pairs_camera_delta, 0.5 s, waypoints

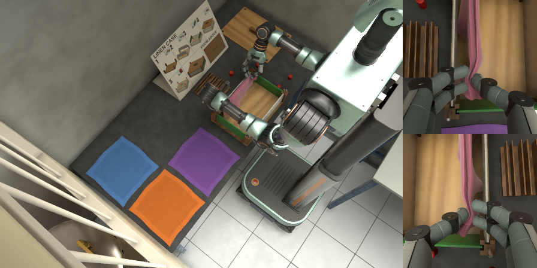R 235 -282 1642, -19 71 68, -79 -52 32, 3, tips 0 -10 143, 12 10 144, -12 10 144. L 119 -150 1592, 37 6 93, 75 58 -34, 1, tips 0 10 143, 12 -9 145, -12 -9 145. Base. Camera 2368, -2 -38 -93

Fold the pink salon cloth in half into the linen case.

R: position x=+4 y=+9 z=+12 rotation rx=+0.0 ry=-0.1 rz=+0.0 grip=-3 thumb thumb_x=+0 thumb_y=+20 thumb_z=-11 index index_x=+0 index_y=-15 index_z=-7 middle middle_x=+0 middle_y=-14 middle_z=-6 | L: position x=+5 y=+9 z=+12 grip=-1 thumb thumb_x=+0 thumb_y=-20 thumb_z=-11 index index_x=+0 index_y=+15 index_z=-8 middle middle_x=+0 middle_y=+16 middle_z=-7 | base forward=+0 left=+0 turn_left=+0.0
